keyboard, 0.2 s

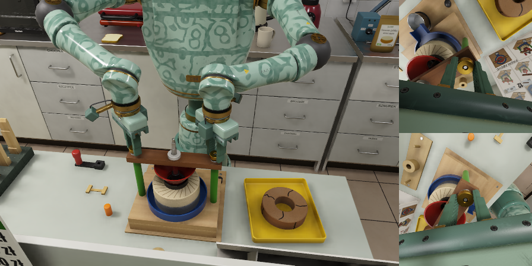R -178 542 629, 0 100 0, -61 0 79, 28. L 41 542 603, 1 100 0, 61 0 -79, 28. Base. Camera 790, 0 62 79, 100 0 0

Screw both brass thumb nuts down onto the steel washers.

R> e17 x28 L> e17 x27
